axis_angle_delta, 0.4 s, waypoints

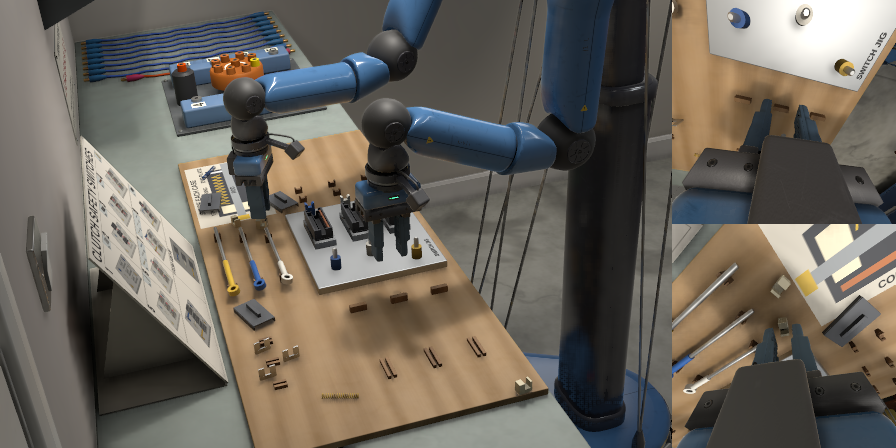R 564 -66 55, 0 -1 -100, -42 -91 0, 22. L 400 227 94, 3 -1 -100, -100 -5 -3, 31. Base. Camera 754 1454 890, -19 -84 -50, -96 26 -8

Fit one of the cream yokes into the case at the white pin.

right position: 0.1 0.0 -0.2; rotation: 0.92 -0.39 0.03 0.1
left position: -4.4 14.7 -1.0; rotation: 0.18 0.40 0.90 2.6
base: 0.0 0.0 0.0
